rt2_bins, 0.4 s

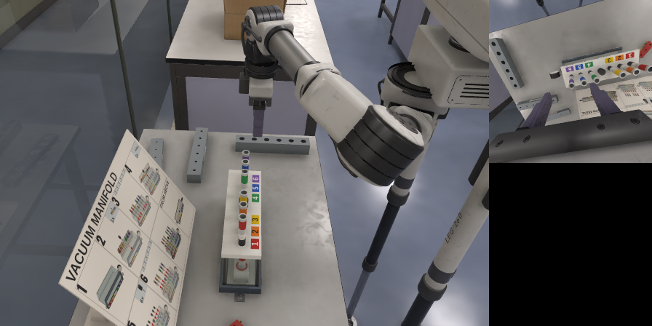R 557 -34 309, 0 0 -100, 0 100 0, 70. Base. Camera 582 741 827, 0 -77 -64, -100 -3 3

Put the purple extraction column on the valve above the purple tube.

0 120 128 139 128 128 128 70 128 128 128
